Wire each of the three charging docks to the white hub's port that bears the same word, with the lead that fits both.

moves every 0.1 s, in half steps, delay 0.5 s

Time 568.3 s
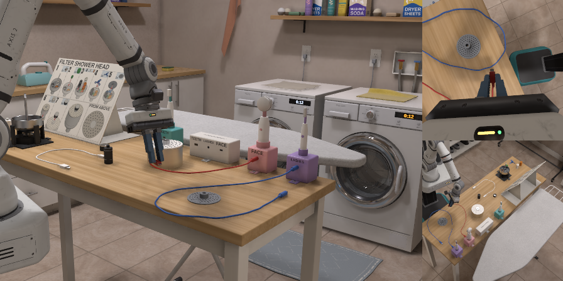C515 R471592538524593472423501436012e411472505

R535510555500444500500
R535510555502444500500
R533512554502442502500
R531512556500442500500
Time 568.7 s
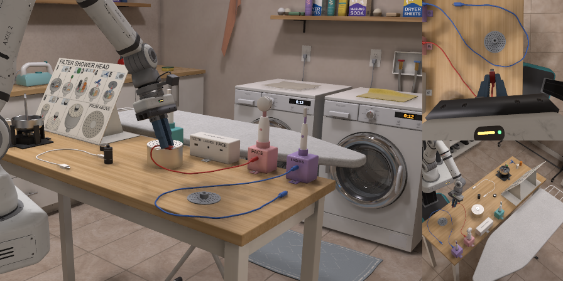C515 R477587548534593483457500410012e411472505

R531512556500442500500
R531512556502442500500
R531512554502442500500
R528512552500442500500
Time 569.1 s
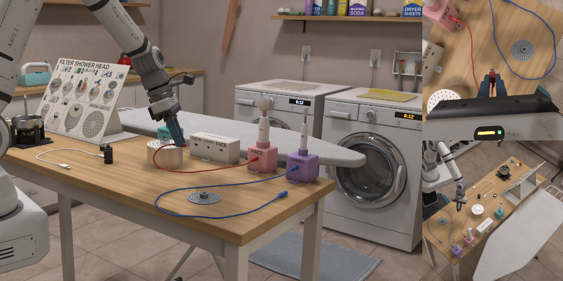C515 R485589560537593499498500400012e416474508

R529512554500442500500
R529514554502446500500
R528518552502452500500
R530530550500470500500
